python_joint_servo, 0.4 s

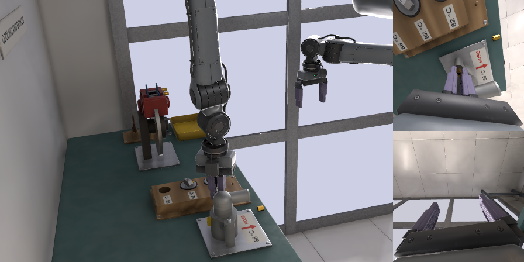R joints 7 -6 -38 89 1 -98 37, 390 30 140, 0 0 -100, 0 100 0, 94. L joints -36 98 -61 101 7 -5 -128, 26 588 98, 0 0 -100, -66 -75 0, 12. Torso joints 597. Base. Camera -894 980 715, 86 -32 -40, -38 -92 -7
right.servo_j([0.127, -0.096, -0.668, 1.548, 0.025, -1.707, 0.650])
right.gripper.move(0.094)
left.servo_j([-0.627, 1.707, -1.068, 1.771, 0.124, -0.092, -2.234])
left.gripper.move(0.012)
torso.move(0.597)
base.move(0.000, 0.000, 0.000)

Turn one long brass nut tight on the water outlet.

right.servo_j([0.126, -0.096, -0.669, 1.549, 0.025, -1.708, 0.650])
left.servo_j([-0.639, 1.708, -1.055, 1.772, 0.124, -0.094, -2.436])
left.gripper.move(0.028)
